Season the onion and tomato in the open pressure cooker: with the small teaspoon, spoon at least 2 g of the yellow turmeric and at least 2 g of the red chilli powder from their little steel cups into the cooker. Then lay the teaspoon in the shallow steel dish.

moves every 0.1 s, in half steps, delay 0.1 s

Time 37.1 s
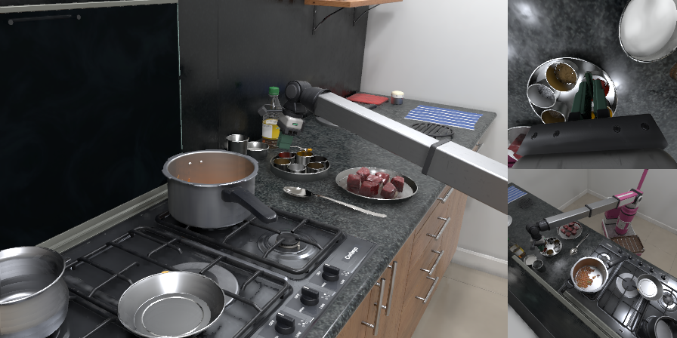C522 R528639645482598496477500597008e554594628

R493488494507500471500
R497490497506500482500
hold
hold
hold
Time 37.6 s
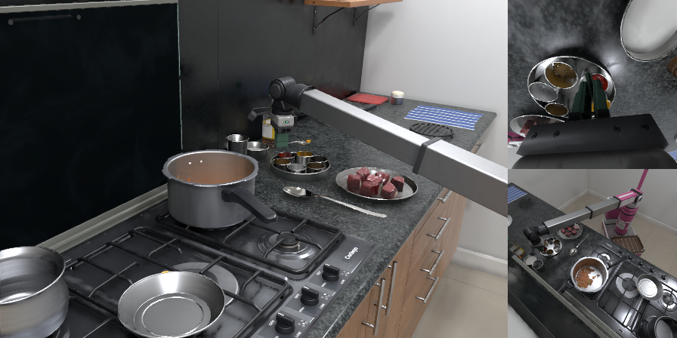C522 R527638644502600501477500597008e544592626

hold
hold
R492490486
R483482470499496498500
R469470448501494497500
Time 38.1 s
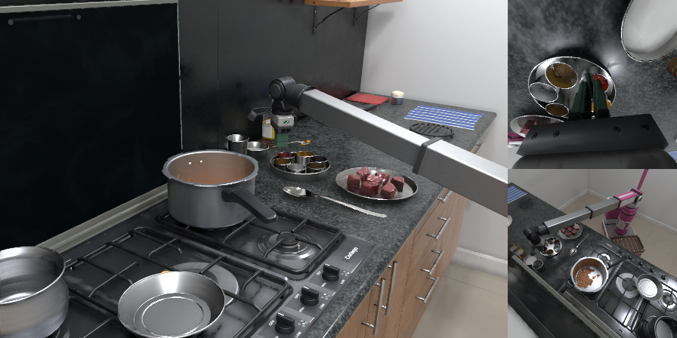C522 R526637644502600501477500597008e543591625

R459460428501490497500
R449450409501488497500
R441444397500486496500
R436440390500486496500
R436440388501486497500
